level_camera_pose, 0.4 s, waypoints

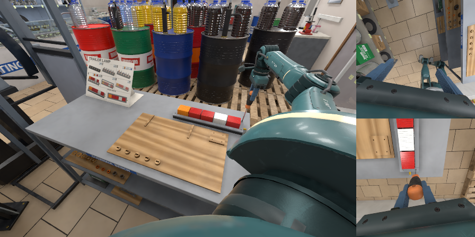R 379 377 623, 1 100 -1, 17 1 99, 31. L -515 120 -33, 1 100 1, 77 -1 64, 110. Base. Head -40 40. Camera 583, 0 65 76, 100 0 0
R595594406501600499517501599031 L371530242501600501577499564110 B500500500 E500500

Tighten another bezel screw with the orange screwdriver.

R595595406500600499573500568021
